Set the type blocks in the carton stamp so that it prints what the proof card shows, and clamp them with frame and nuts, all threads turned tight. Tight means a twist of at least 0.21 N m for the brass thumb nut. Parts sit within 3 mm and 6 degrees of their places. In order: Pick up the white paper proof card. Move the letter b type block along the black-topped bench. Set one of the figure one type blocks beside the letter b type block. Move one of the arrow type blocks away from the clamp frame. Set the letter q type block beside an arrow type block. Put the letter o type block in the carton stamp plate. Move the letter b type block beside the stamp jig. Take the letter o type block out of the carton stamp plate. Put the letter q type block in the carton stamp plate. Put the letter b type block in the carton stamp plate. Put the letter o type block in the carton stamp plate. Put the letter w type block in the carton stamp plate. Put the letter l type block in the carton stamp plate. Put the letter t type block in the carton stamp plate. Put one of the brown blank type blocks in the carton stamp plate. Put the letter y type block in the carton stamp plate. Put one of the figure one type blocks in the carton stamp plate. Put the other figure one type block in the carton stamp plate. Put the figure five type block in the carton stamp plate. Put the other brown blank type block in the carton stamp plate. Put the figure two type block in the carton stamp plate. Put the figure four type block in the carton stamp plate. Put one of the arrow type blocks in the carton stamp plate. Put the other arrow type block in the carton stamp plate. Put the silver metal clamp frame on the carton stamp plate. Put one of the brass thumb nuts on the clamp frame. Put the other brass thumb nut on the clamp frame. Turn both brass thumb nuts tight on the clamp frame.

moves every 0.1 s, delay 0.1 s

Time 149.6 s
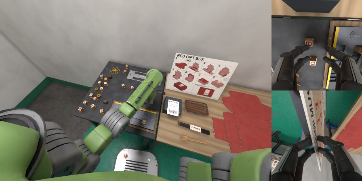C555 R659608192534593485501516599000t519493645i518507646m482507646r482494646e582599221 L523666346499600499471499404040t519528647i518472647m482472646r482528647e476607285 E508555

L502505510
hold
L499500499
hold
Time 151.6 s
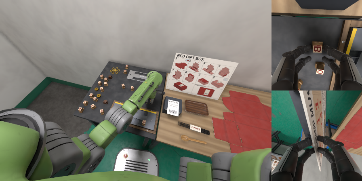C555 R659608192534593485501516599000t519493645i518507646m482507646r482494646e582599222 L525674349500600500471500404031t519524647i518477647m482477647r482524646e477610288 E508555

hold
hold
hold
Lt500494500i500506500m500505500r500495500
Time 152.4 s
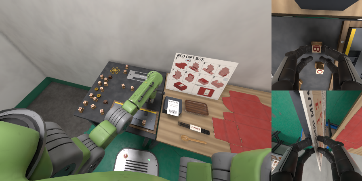C555 R659608193534593485501516599000t519493645i518507646m482507646r482494646e582599222 L525674348500600500471500404021t519518647i518481648m482482647r482515647e477610287 E508555

Lt500495499i500506498m500504499r500497499
Lt500489497i500514495m500510496r500489496
Lt500485494i500521491m500515492r500483492
L498494499t500485493i500523490m500515492r500484492
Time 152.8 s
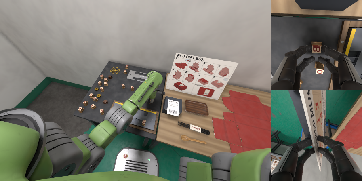C555 R659608192534593485501516599000t519493645i518507646m482507646r482494646e582599222 L525674348500600500471500404019t519517647i518482647m482492644r482506643e477610287 E508555

L498485500t500484494i500524491m500511495r500488495
L498474496501500500500
L496463488503500502500i500523491
L492466476505500506500r500490495
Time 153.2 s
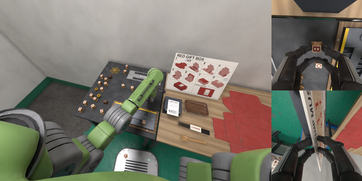C555 R659608192534593485501516599000t519493645i518507646m482507646r482494646e582599221 L524663346499600503471502404018t519516647i518482647m482493643r482504643e476606284 E508555

L489479464508500509500
L487491457510500511500t500486494i500521491m500508496r500492496
L486495455511500512500t500487495i500520492m500507497r500493497e487508463
L487499460509501511500r500494497
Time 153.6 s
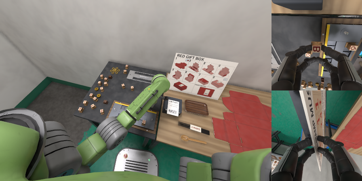C555 R659608193534593485501516599000t519493645i518507646m482507646r482494646e582599222 L519657330485597518470513405018t519516647i518482647m482492643r482504643e470608269 E508555

L489503467508500510500i500519493
L491511478505500507500m500506497
L493523490t500488495r500494497
L495523498
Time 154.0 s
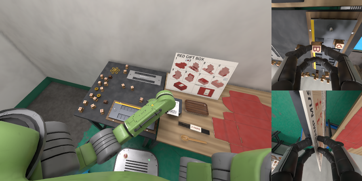C555 R660608193534593485501516599000t519493645i518507646m482507646r482494646e582599222 L515662320476594526468517407018t519516647i518482647m482492643r482504643e466611262 E508555

L497511501
hold
hold
Lt500487495i500520492m500507497r500493497
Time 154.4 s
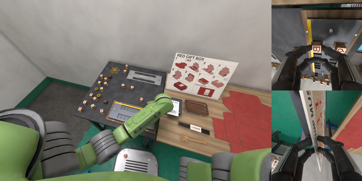C555 R660608193534593485501516599000t519493645i518507646m482507646r482494646e582599222 L514665320475594525468517407018t519517647i518482647m482492643r482504643e466612261 E508555

hold
hold
L498503500501500500500
L497506500
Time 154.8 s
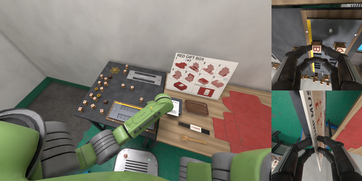C555 R660608193534593485501516599000t519493645i518507646m482507646r482494646e582599222 L514665321475593526468517407018t519516647i518482647m482492643r482504643e465612261 E508555

L498506498
L499504497500501498500
L497503498499501494500
L495503500496501490500
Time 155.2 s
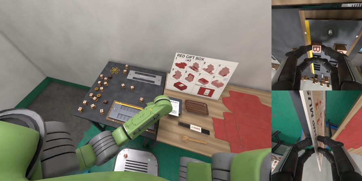C555 R659608193534593485501516599000t519493645i518507646m482507646r482494646e582599222 L514667320479594526468518407018t519516647i518482647m482492643r482504643e463614260 E508555

L494504502490500488500
L494506505485500488500
L495507505485500489500t500488495i500519493r500494497
L496506505488500491500
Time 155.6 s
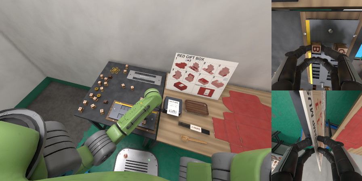C555 R660608193534593485501516599000t519493645i518507646m482507646r482494646e583599222 L513670321496600508471506405018t519516647i518481647m482492643r482504643e461613262 E508555

L497504503493500495500
L497501501
L498500500
L499500500500500500500t500487495i500520492r500493497
